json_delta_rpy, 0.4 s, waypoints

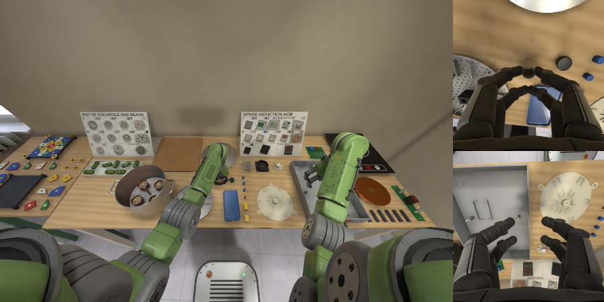R 455 -413 202, 0 0 -100, 0 100 0, 43, tips 18 -30 146, 18 30 146, -18 30 146, -18 -30 146. L 545 37 56, 0 0 -100, 15 -99 0, 15, tips 18 15 146, 18 -16 146, -18 -5 143, -18 5 143. Base. Head 0 49. Camera 112 -2 826, 65 0 -76, 0 -100 0

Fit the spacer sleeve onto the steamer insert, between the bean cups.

{"right": {"position": {"x": 0.5, "y": -0.1, "z": 0.1}, "rotation": {"roll": -0.1, "pitch": -0.1, "yaw": 0.0}, "grip": 0.35, "thumb": {"thumb_x": 0.0, "thumb_y": -0.2, "thumb_z": 0.1}, "index": {"index_x": 0.0, "index_y": 0.9, "index_z": -0.2}, "middle": {"middle_x": 0.0, "middle_y": 0.9, "middle_z": -0.2}, "ring": {"ring_x": 0.0, "ring_y": 0.1, "ring_z": -0.2}}, "left": {"position": {"x": 0.0, "y": 0.0, "z": 36.0}, "rotation": {"roll": -0.1, "pitch": -0.1, "yaw": 0.1}, "grip": 0.00, "thumb": {"thumb_x": 0.1, "thumb_y": -18.2, "thumb_z": -8.1}, "index": {"index_x": 0.0, "index_y": 27.2, "index_z": -12.9}, "middle": {"middle_x": 0.0, "middle_y": 16.8, "middle_z": -8.9}, "ring": {"ring_x": 0.0, "ring_y": -17.3, "ring_z": -9.9}}, "base": {"forward": -0.1, "left": -0.6, "turn_left": 0.0}, "head": {"pan": -0.2, "tilt": 0.0}}
